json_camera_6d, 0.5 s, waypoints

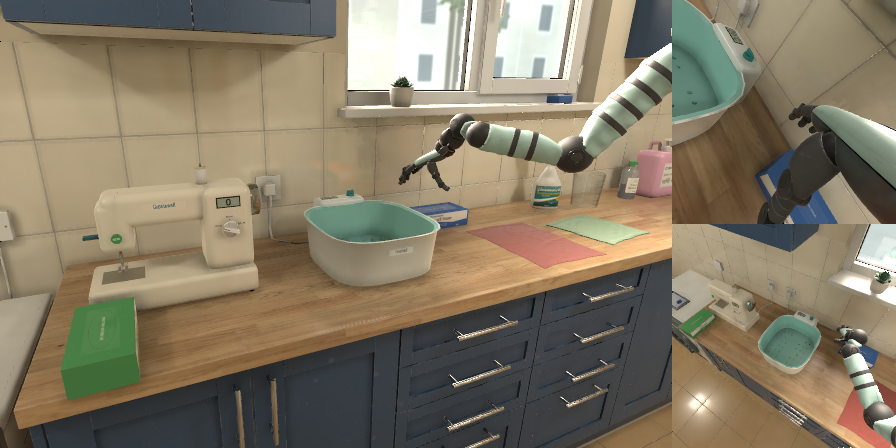R 290 -119 1396, 5 92 38, -78 -20 59, 96, tips 15 -34 109, 28 127 110, 5 128 111, -18 128 107, -43 118 90. Base. Camera 500, 0 -95 -32
{"arm": {"position": [0.290, -0.119, 1.396], "rotation": [-0.620, 0.331, -0.712, -0.783, -0.200, 0.589], "gripper": 0.096, "thumb": [0.015, -0.034, 0.109], "index": [0.028, 0.127, 0.110], "middle": [0.005, 0.128, 0.111], "ring": [-0.018, 0.128, 0.107], "little": [-0.043, 0.118, 0.090]}, "base": [0.000, 0.000, 0.000]}

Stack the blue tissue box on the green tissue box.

{"arm": {"position": [0.365, -0.101, 1.541], "rotation": [-0.891, 0.245, -0.383, -0.443, -0.285, 0.850], "gripper": 0.096, "thumb": [0.015, -0.034, 0.109], "index": [0.028, 0.127, 0.110], "middle": [0.005, 0.128, 0.111], "ring": [-0.018, 0.128, 0.107], "little": [-0.044, 0.120, 0.088]}, "base": [0.000, 0.000, 0.000]}
